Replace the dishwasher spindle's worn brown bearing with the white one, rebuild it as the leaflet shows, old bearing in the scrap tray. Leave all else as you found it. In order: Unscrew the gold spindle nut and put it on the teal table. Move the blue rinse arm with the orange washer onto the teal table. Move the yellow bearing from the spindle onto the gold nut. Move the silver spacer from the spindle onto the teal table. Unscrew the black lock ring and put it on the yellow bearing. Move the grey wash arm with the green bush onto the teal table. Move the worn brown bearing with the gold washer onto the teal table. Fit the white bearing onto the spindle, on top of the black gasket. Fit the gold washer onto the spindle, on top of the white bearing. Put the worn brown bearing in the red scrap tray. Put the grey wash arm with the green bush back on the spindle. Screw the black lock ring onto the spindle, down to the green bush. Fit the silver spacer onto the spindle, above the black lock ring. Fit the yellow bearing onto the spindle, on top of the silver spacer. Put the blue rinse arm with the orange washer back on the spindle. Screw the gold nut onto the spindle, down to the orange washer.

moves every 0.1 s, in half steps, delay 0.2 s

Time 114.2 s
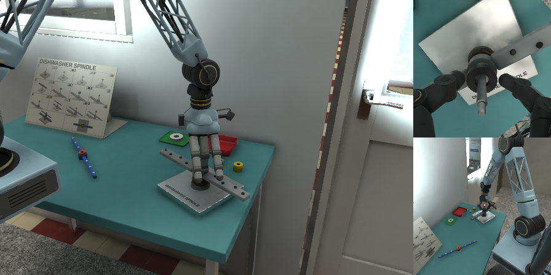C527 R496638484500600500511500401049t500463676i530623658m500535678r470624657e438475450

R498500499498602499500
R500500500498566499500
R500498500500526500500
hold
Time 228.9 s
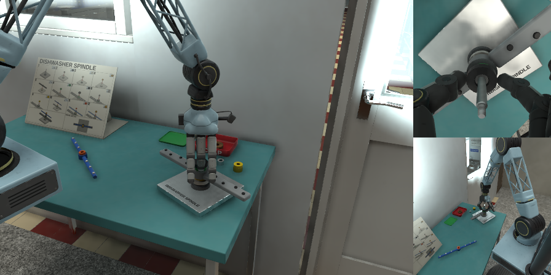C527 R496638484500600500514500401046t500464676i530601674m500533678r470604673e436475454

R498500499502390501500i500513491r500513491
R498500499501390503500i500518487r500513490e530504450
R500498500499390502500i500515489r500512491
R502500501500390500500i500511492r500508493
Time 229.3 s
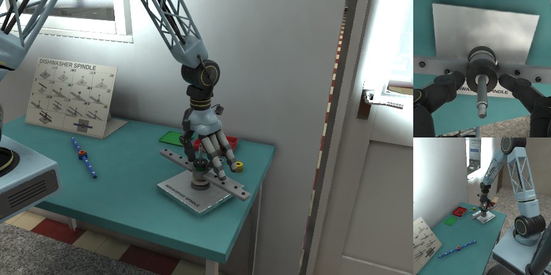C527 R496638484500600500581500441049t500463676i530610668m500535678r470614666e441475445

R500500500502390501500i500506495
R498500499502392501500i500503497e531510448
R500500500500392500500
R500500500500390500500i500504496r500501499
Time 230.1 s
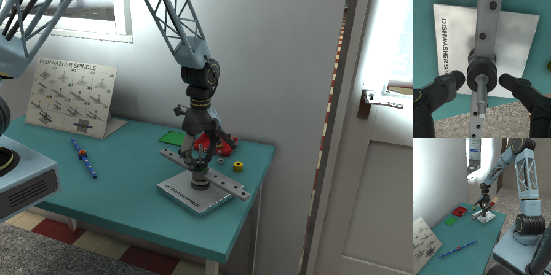C527 R496638484500600500567500574049t500463676i530621660m500535678r470624657e452479427

R498500499502396501500
R500500500500396500500
R500502500500396500500e534530451
R502500501500396500500
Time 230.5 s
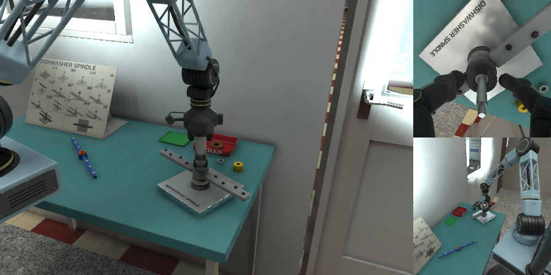C527 R496638484500600500488500599049t500463676i530625657m500535678r470625657e458483417

R501500498500396500500
R500500500500398500500e530534454
R498500504500400500500
R500502500500402500500
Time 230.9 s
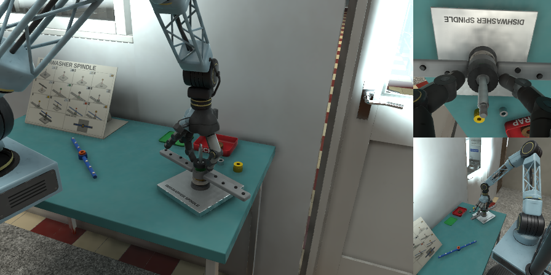C527 R496638484500600500424500565049t500463676i530625657m500535678r470625657e464488407

R500502500500402500500e527540457
R500500500500402500500
R500500500500410500500
R500500500500442500500
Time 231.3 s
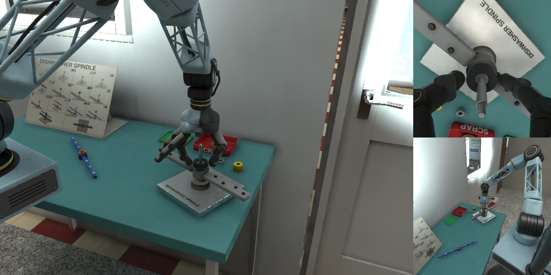C527 R496638484500600500400500500049t500463676i530625657m500535678r470625657e470496399

hold
hold
hold
Rt500503500m500496500
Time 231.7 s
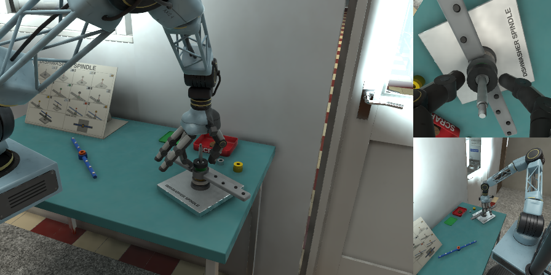C527 R496638484500600500406500466049t500463676i530625657m500535678r470625657e473501394

Rt500505500m500495500
Rm500495500
Rt500505500m500499500
Rt500502500i500499501m500495499
R500500500500508500500t500509497i500496503m500484495r500495504
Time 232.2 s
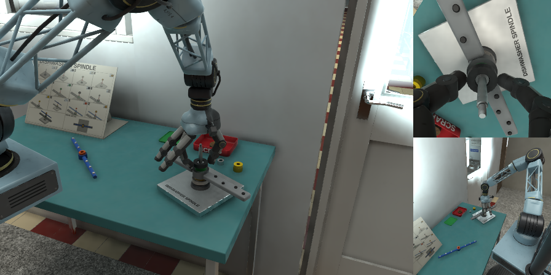C527 R496638484500600500406500467043t500466676i530625657m500532678r470625657e473501394

R498500499500540500500t500516495i500493506m500473491r500493506e494488513
R500500500500574500500t500519494i500493506m500470489r500493506
R500500500500594500500t500519494i500492506m500470489r500492506
R500498500500598500500i500492506r500492506e474464541
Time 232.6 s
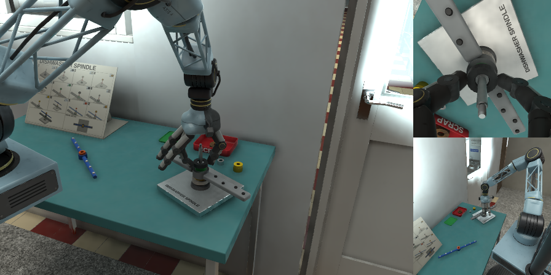C527 R496638484500600500401500484039t500467675i530620661m500530678r470620661e472500395

R500498500500600500500i500492506r500492506
R500498500500600500500i500492505r500492505
R500498500500600500500i500492505r500492505e473468543
R500498500500602500500i500492505r500492505
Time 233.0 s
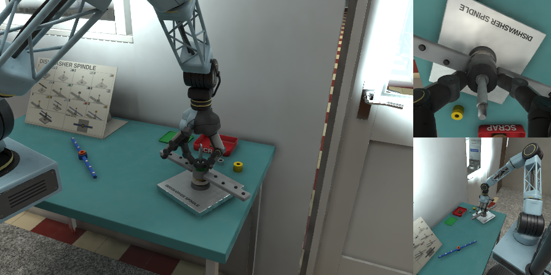C527 R496638484500600500414500551039t500468675i530612667m500530678r470611667e467492403

R500498500500604500500i500492505r500492505
R500498500500606500500r500491504
R500498500500606500500e472478545
R500500500500604500500
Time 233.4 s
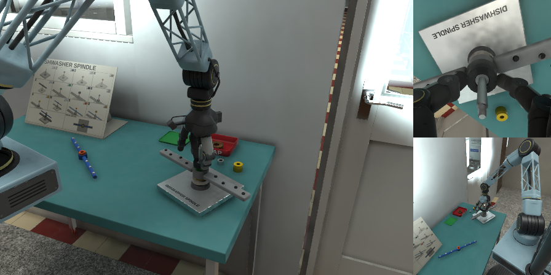C527 R496638484500600500470500595039t500468675i530602674m500530678r470602673e461486412

R500498500500604500500r500498501
R500498500500606500500
R500500500500610500500e472484545
R500498500500610500500
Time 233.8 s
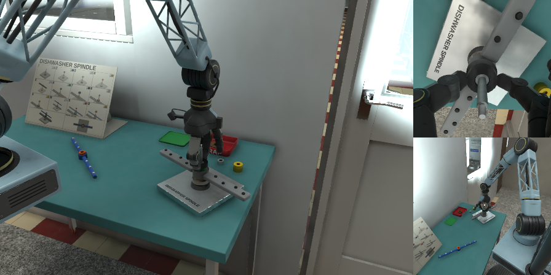C527 R496638484500600501543499590039t500468675i530599675m500530678r470596675e455481422

R500498500500610500500
R500500500500610500500
R500498500498610499500
R500498500498610499500e476492542
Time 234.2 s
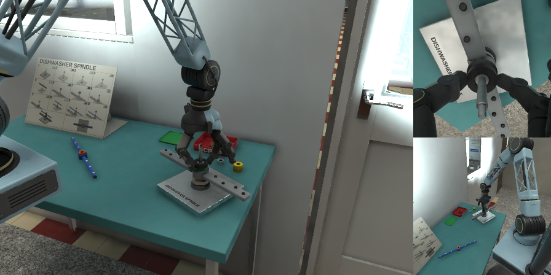C527 R496639484500600501594500533039t500468675i530599675m500530678r470595676e450478431

R500500500500610500500
R500500500500610500500
R500498500500610500500
R500498500500610500500
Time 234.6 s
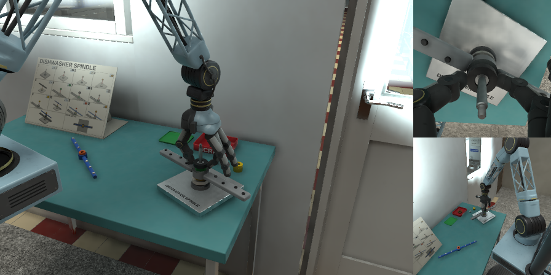C527 R496639484500600501590500457039t500468675i530599675m500530678r470595676e445476440

R501498498500610500500
R500498500498610499500
R500498500498610499500e476500542
R500498500500610500500
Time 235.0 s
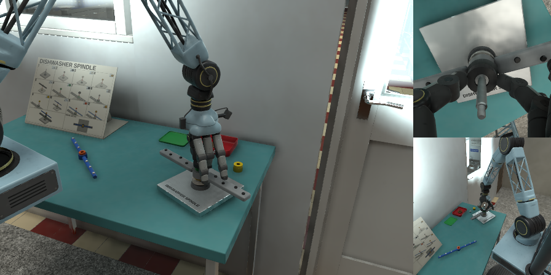C527 R496639484500600500533500406039t500468675i530599675m500529678r470595676e439475449

R501500498500602500500
R500498500498566499500
R500498500498526499500
hold
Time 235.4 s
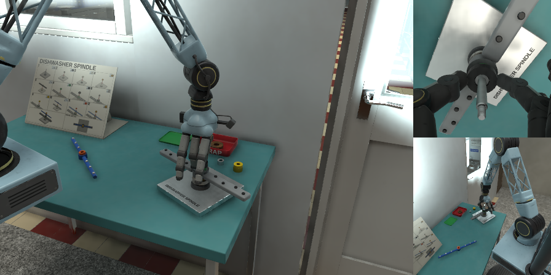C527 R496639484500600500468500405039t500468675i530599675m500530678r470595676e434476457

hold
Rt500514496m500478493
Rt500505499m500492498
Rt500499500m500500501
R500500500500492500500m500501500
R500500500500454500500t500499500
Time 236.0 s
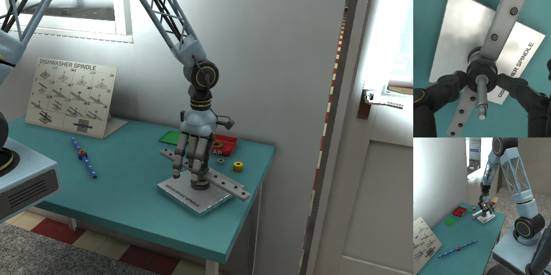C527 R496639484500600500457500410039t500468675i530599675m500530678r470595676e433476459

R500500500500414500500t500499500m500500499
R501500498500392500500t500497500m500502500e528496451
R500500500502388501500m500502499
R500500500502388501500
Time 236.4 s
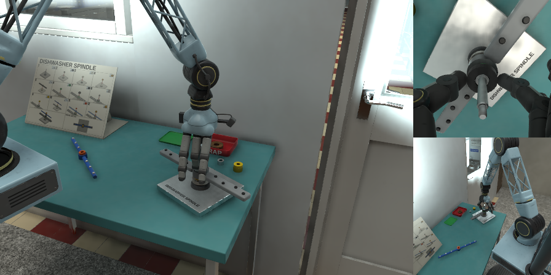C527 R496639484500600499486500401044t500466676i530599675m500532678r470595676e435475456

R500500500502388501500i500511493m500502500r500513493
R498500499500388500500i500514491r500517491
R501498498500388500500i500515490r500517490
R500498500499388502500i500515489r500516489e529506452
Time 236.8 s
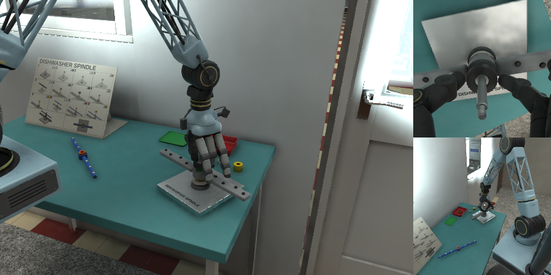C527 R496639484500600500561500421048t500463676i530601674m500534677r470597675e440475447

R500500500499388502500i500512490r500514490
R500502500502388501500i500509493
R498502499502390501500i500505496r500506495
R498500499500392500500
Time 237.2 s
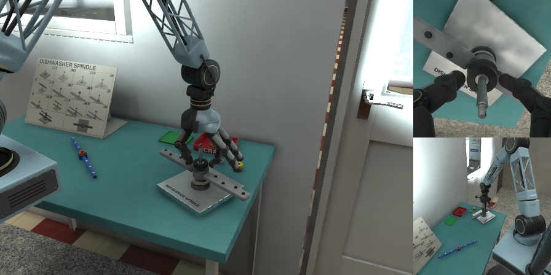C527 R496638484500600500599500489049t500463676i530619661m500535678r470619662e446476438

R500500500500394500500e529514452
R500500500499394502500
R501500498499394502500
R500500500500394500500
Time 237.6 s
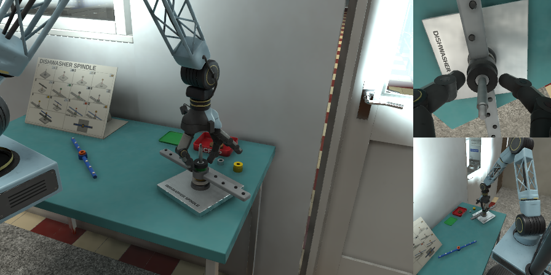C527 R496639484501600500584499554049t500463676i530625657m500535678r470624657e451478429

R499500502502394501500e531522448
R500500500502394501500
R503500499500394500500
R500500500500394500500e531530452
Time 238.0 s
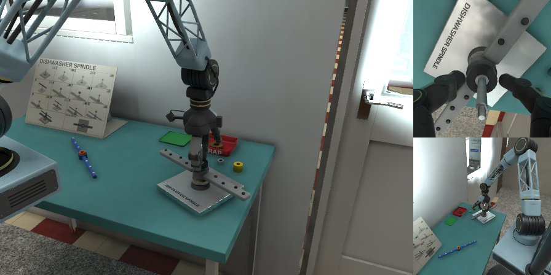C527 R496639484500600500524500597049t500463676i530624657m500535678r470624657e457482419

R499500502500398500500
R501502498500400500500
R500500500500398500500e530536454
R499500502500398500500
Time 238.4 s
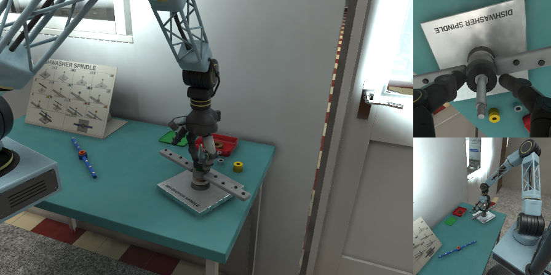C527 R496638484500600500443500582049t500463676i530624657m500535678r470624657e463488409

R500500500500402500500
R499502502500408500500e527536462
R500500500500438500500
R501500498500474500500
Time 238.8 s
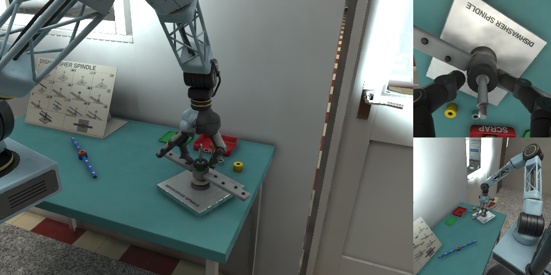C527 R496638484500600500406500533049t500463676i530624657m500535678r470624657e469494400

hold
hold
hold
Rt500503500m500497500
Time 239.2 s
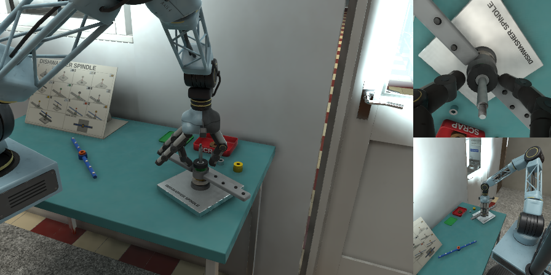C527 R496638484500600500400500497049t500463676i530624657m500535678r470624657e471498397

Rt500505500m500495500
hold
Rt500505500m500495500
R500500500500502500500t500503499m500495499
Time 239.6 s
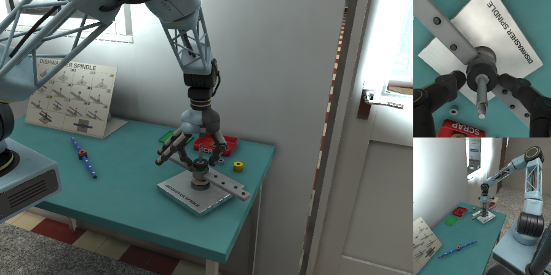C527 R496638484500600500400500497045t500465676i530624657m500533678r470624657e471498397

R500500500500508500500t500510497i500497503m500484495r500494505
R500502500500540500500t500517495i500493506m500474491r500493506
R500500500500574500500t500518494i500491508m500471489r500493506
R500500500500594500500t500519494i500492507m500471490r500492506e475468537
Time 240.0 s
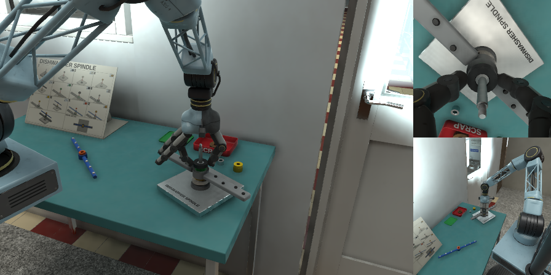C527 R496638484500600500400500500041t500467676i530624658m500531678r470624658e471497397

R500500500500600500500i500492506r500492506
R500498500500602500500i500492505r500492506
R499500502500602500500i500494504r500492505e473468543
R500500500500602500500i500494504r500492505
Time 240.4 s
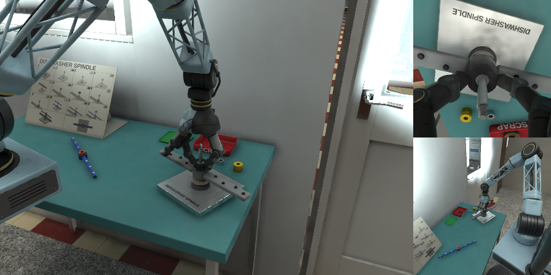C527 R496639484500600500422500563039t500468675i530613667m500530677r470613666e466491404

R500498500500604500500i500492505r500492505
R500500500500606500500i500494503r500492504
R500500500500606500500e472476545
R500498500500606500500i500498501
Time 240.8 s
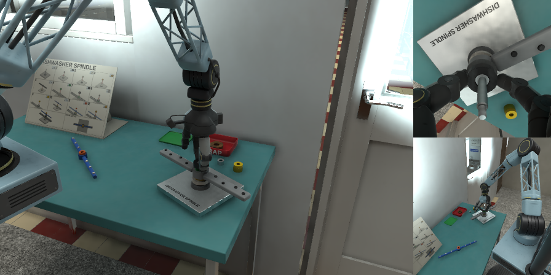C527 R496639484500600500485500599039t500468675i530604672m500530677r470604672e460485414

R500500500500606500500i500496502r500496502
R500500500500608500500e472482545
R500500500500610500500
R500500500500610500500i500497501r500498501
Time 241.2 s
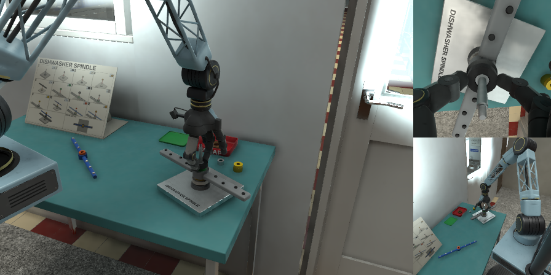C527 R496639484500600501557499582039t500468675i530600674m500530677r470598675e454480423

R500498500498610499500
R500500500497612501500e475490544
R500500500500612500500i500498501r500499500
R500498500500612500500
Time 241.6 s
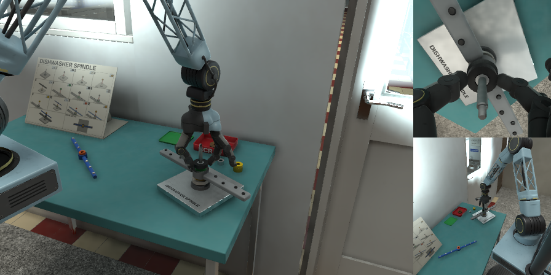C527 R496639484500600500598500518039t500468675i530596676m500530677r470595676e449477433

R500500500500612500500
R500500500500612500500
R500498500498610499500e476496542
R500500500498612499500
